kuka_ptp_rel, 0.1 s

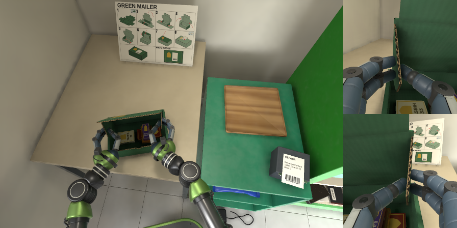R joints -13 -17 101 94 -27 -5, 564 -95 145, 100 -1 -6, -1 -100 2, 0, tips 0 5 141, 12 22 145, -12 20 145. L joints -5 -14 99 92 -41 -3, 575 103 146, 99 -11 -5, -11 -99 -1, 0, tips 0 4 142, 12 -13 145, -12 -12 146. Torso joints 596. Base. Camera 193 -94 859, 49 -7 -87, -21 -98 -4

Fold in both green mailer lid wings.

R: PTP_REL {A1 -0.04, A2 0.10, A3 -1.74, A4 4.32, A5 -0.93, A6 -5.36}
L: PTP_REL {A1 -0.11, A2 0.05, A3 -1.75, A4 3.18, A5 -0.31, A6 -4.36}
